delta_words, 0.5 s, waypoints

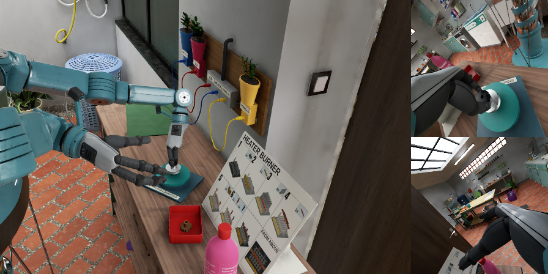R -85 428 586, 90 25 36, 36 3 -93, 96, tips 15 -12 123, 21 106 124, 4 106 125. L -76 774 1037, 0 100 0, 6 0 100, 15, tips 16 -25 124, 15 -66 125, 7 -45 63. Base. Camera 877, 3 54 84, 100 -5 0

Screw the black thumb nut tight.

R right 0 L down 1 near 1 ccw 21 open 4t500503500i500497500m500500500 B500500500
